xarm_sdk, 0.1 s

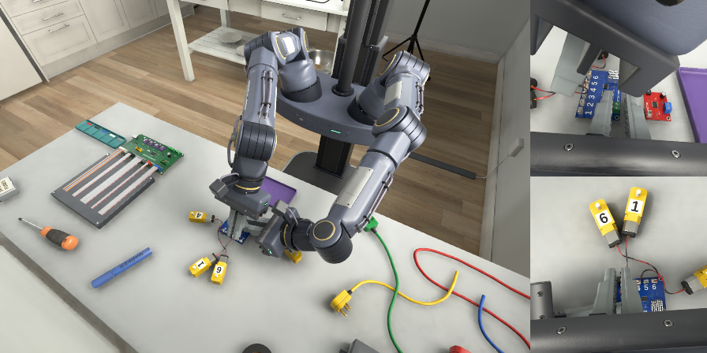R 746 23 52, 44 -1 -90, -2 -100 0, 5. L 697 29 22, 0 -88 -47, -100 0 0, 12. Camera 989 257 610, -57 -35 -74, -52 85 -1
right.set_servo_cartesian([745.7, 22.8, 52.0, 180.0, -26.0, -1.3])
right.set_gripper_position(37)
left.set_servo_cartesian([696.9, 29.3, 22.0, -180.0, -61.9, -90.3])
left.set_gripper_position(97)

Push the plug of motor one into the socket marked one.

right.set_servo_cartesian([737.1, 21.2, 39.4, 180.0, -20.1, -1.1])
right.set_gripper_position(20)
left.set_servo_cartesian([696.8, 29.5, 21.7, -180.0, -61.9, -90.3])
